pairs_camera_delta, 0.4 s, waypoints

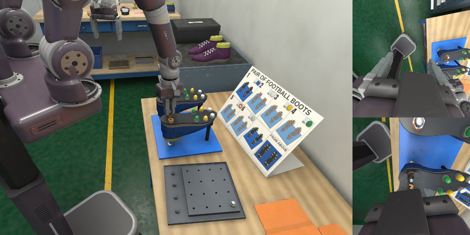R -28 -29 909, -3 78 62, 88 -27 38, 16. L -294 -352 974, -3 79 62, 99 12 -11, 94. Base. Camera 724, 3 -79 -62

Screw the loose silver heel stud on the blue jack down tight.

R: rotation rx=-1.0 ry=+39.5 rz=+31.1 grip=-16 | L: position x=+1 y=+0 z=-1 rotation rx=+0.2 ry=+0.0 rz=+0.1 | base forward=+0 left=+0 turn_left=+0.0
